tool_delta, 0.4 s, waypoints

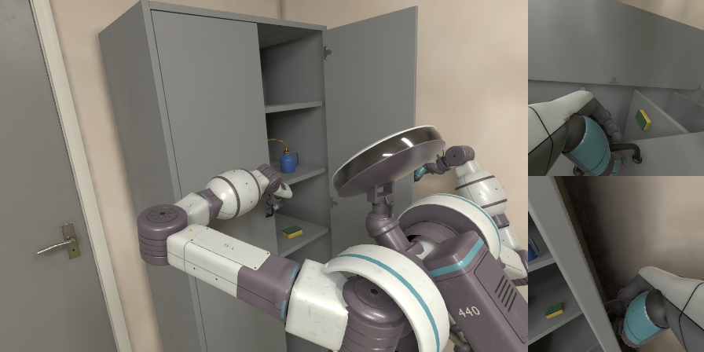R 595 429 1327, -69 72 4, 5 0 100, 0, tips 17 60 148, 33 68 156, 6 78 155. L -3 432 1232, -42 68 61, -82 0 -57, 20, tips 22 -38 153, 30 -77 155, 6 -80 154. Camera 1480, -2 24 97, 100 9 0

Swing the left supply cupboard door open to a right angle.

R494498493499501500538t504468505i496522497m500516498 L499500501500500500486t499493500i500509500m500507500
